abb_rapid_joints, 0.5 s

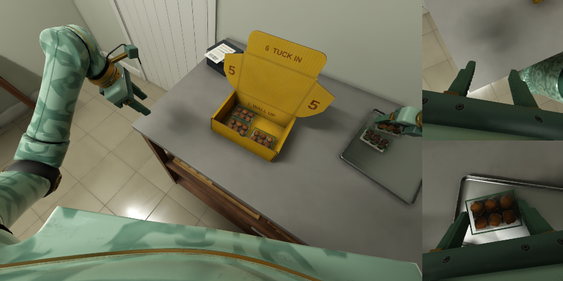R joints 50 61 -46 65 78 -58 33, 587 -569 31, 48 -13 -87, -27 -96 -1, 80. L joints 33 33 -7 113 111 -139 21, 481 262 126, 18 -33 -93, -88 -47 -1, 55. Torso joints 278. Base. Head 8 61. Camera 156 9 535, 48 7 -87, 14 -99 0
T_ROB_R: MoveAbsJ [49.7,60.7,-46.2,65.4,78.0,-58.1,32.7], vmax, fine, tool0;
T_ROB_R: g_MoveTo 79.7;
T_ROB_L: MoveAbsJ [32.7,32.9,-7.4,113.3,110.7,-139.3,21.1], vmax, fine, tool0;
T_ROB_L: g_MoveTo 54.9;
Set_torso [277.6];
Set_base [0.0,0.0,0.0];
Set_head [8.1,60.8];

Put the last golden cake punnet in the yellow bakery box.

T_ROB_R: MoveAbsJ [52.0,71.2,-44.7,87.4,81.8,-72.4,51.0], vmax, fine, tool0;
T_ROB_R: g_MoveTo 78.6;
Set_base [0.0,0.1,0.0];
